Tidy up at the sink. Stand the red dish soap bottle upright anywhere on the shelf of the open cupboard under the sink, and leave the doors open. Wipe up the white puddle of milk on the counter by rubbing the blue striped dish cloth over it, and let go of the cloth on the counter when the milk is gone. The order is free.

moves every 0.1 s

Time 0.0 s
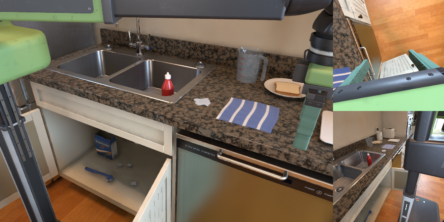C531 R571581356500600500450500414110e546514359

hold
R501500507500498499500
R503500518500495498495
R505500533500491496500
R507499547500487495496
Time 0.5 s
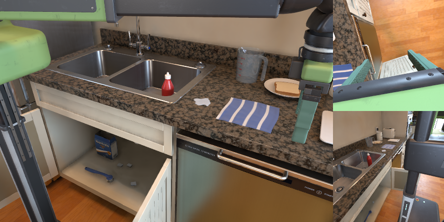C531 R572581364503600500456501410101e546514364

R508499557499484494500
R508499562499483493496
R509498564500483493500
R509498565500483493497
R509498566500482493500
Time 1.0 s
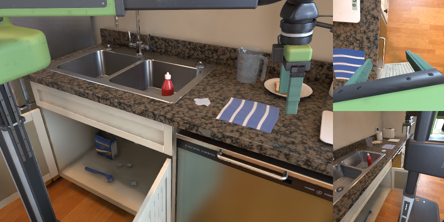C531 R576580391513599501481503402094e543514387

R508498566500482493497
R507497566500483493500
R507497566500484493496
R507497566500484493500
R507497566500484494497
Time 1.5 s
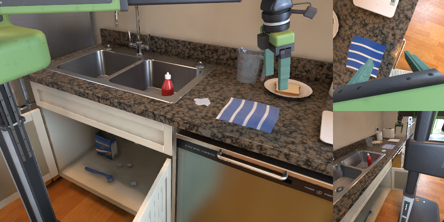C531 R580579421522597504507503400084e540514410

R507496566501483493500
R506496566501484493497
R505496564501485493500
R505496561500486494500
R504496551500488495500
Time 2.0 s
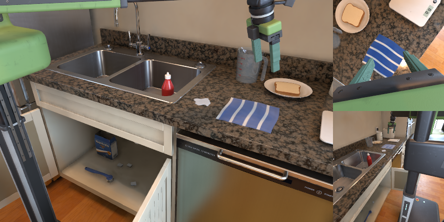C531 R582578449530595510530501405081e539514432

R503496539500491496500
R501497523501495498500
R500499511501497499500
hold
hold
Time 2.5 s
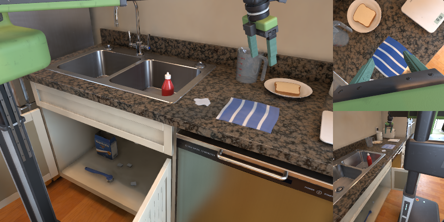C531 R583577457532594513537500407081e538514440

hold
hold
R501503500e500504500
R501509500e500509501
R500516500e500516501
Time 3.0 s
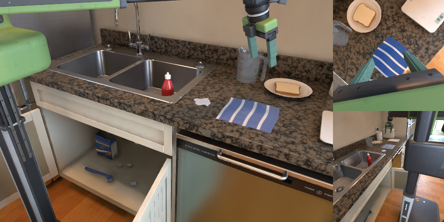C531 R583578457532594513537500407081e538515440

R500522500e500522501
R500528500e501525501
R500533500e504527502
R500534500e504527502
R500533500e503527501
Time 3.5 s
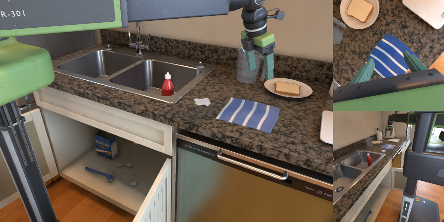C531 R583590457530595512537500407081e539526440

R500532500e501527501
R500533500e501527501
R500532500e501527501
R500532500e500527500
R500533499e501527500
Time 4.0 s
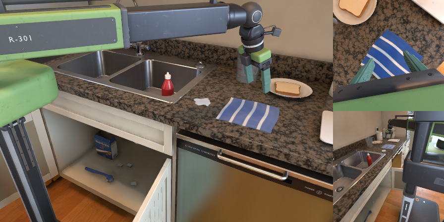C531 R583603457530595512537500407081e539538440

R500532499e500527500
R500532500e500527500
R500533500e501527501
R500532500e501527501
R500532500e501527501
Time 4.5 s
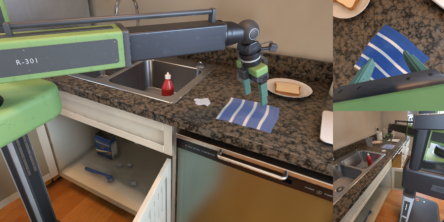C531 R583615457530595512537500407081e539551440

R500531500e500527500
R500528500e498527500
R500522500e497523499
R501514500e497515499
hold
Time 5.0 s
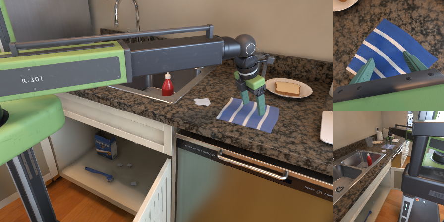C531 R583625457532594513537500407081e538562440

hold
hold
hold
hold
hold
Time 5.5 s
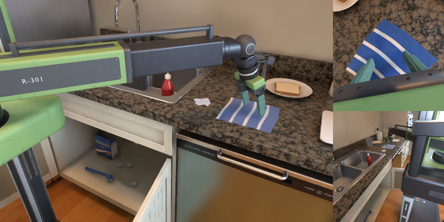C531 R583625457532594513537500407081e538562440

R500501500
R500503500
R500504500
R500504500
R500504500
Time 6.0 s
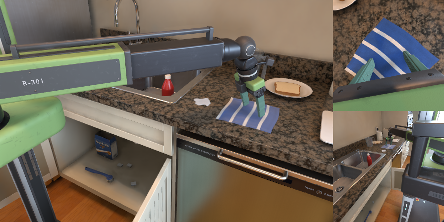C531 R583626457532594513537500407081e538563440

R500505499
R500506500
R500506500
R500506500
R500506500
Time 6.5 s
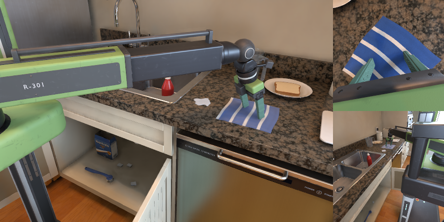C531 R583629457532594513537500407081e538566440

R500500500500500500497e500500500
hold
R501500500500500501490
R501500500500500501505
R501500500500500500510
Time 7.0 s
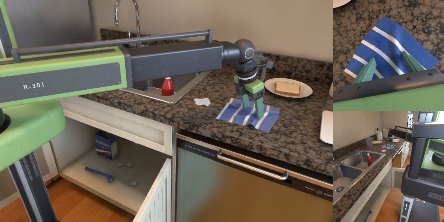C531 R583628457532594513537500407073e538566440

hold
R500500500500500500490
R500500500500500501490
R500500500500500501490
R500500500500500501490
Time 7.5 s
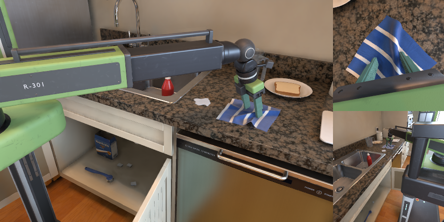C531 R583628457531594513537500407061e538565440

R500500500500500500493
hold
hold
hold
R500500500500500500490
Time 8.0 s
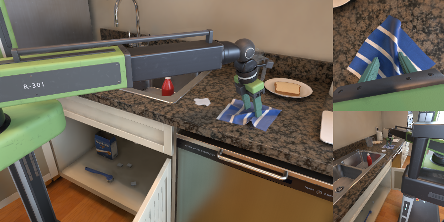C531 R583628457532594513537500407047e538565440

R500500501500500500490
R500500501500500500497
hold
R500500500500500500490
R500500500500500500490
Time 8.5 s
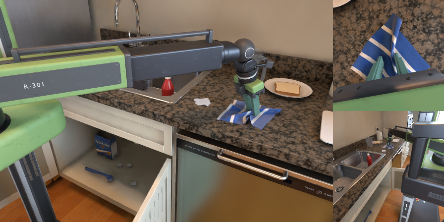C531 R583628457532594512537500407031e538565440

R500500500500500500497
hold
R500500500500500500490
R500500500500500500490
R499500500500500500497
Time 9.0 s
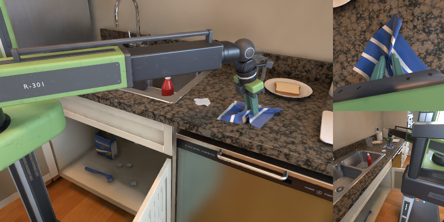C531 R583628457532594512537500407015e538565440

hold
R500500500500500500493
R500500500500500500493
R500500500500500500495
hold
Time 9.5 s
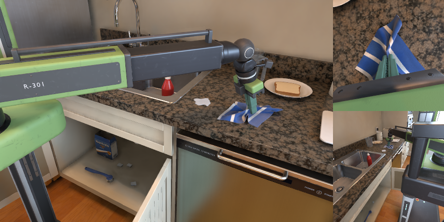C531 R582628457532594512537500407003e538565440

hold
hold
R490501503500499500500
R479501506500498500500
R463501511500497501500
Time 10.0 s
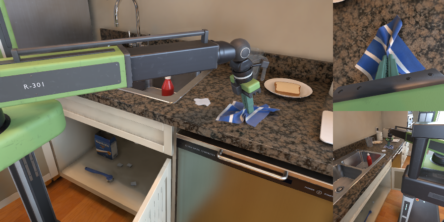C531 R578628459532594513538500407003e535566440

R452501515500496501500
R445501517500495501500
R443501517500494501500
R442501517500494501500
R442501517500494501500
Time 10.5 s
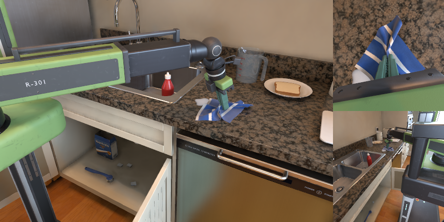C531 R555628466531594515545500411003e514566444

R442501517500494501500
R442501518500493501500
R443501522500492501500
R445501529500491501500
R455501539500491501500
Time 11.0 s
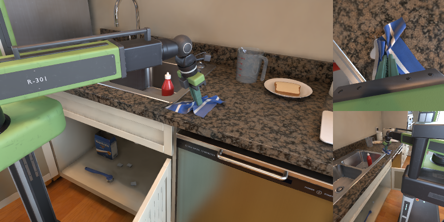C531 R530628476529594518554499416003e492566449

R470501545500491501500
R501501537500495501500
R530501522500499501500
R551501502501504501500
R558501484501507500500
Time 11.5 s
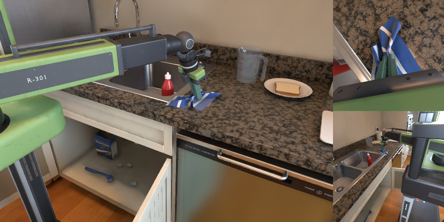C531 R536629486527594519557501418003e495566459

R551500468500508500500
R536500461499507499500
R506501469499504499500
R476501484499500499500
R455501505499496500500
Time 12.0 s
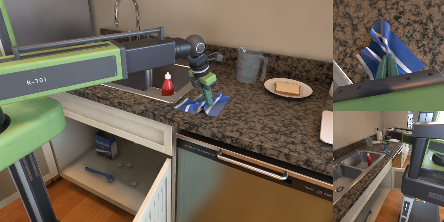C531 R541628474530594518551500414003e502566450

R448501523499493501500
R456501539500491501500
R471501546500491501500
R502501538500495501500
R530501523501500501500
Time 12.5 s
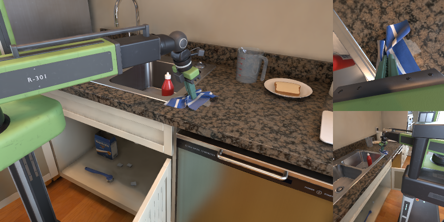C531 R529629489527594519559499420003e490566460

R551501502501504501500
R558500484501506500500
R551500469500507499500
R536500462500507499500
R505500469
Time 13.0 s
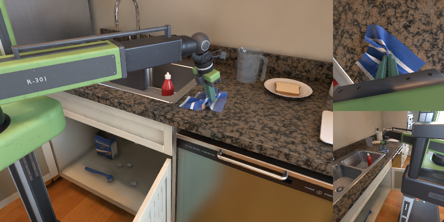C531 R548629480528594518552501415003e507565456

R476501484499500499500
R455501505499496500500
R449501523499493500500
R457501539499492501500
R471501546500492501500
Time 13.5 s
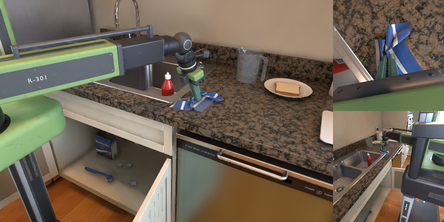C531 R531629486528594519558499418003e493566457

R501501538
R530501523501499501500
R550501501501504501500
R558500482500507500500
R557500469500508499500
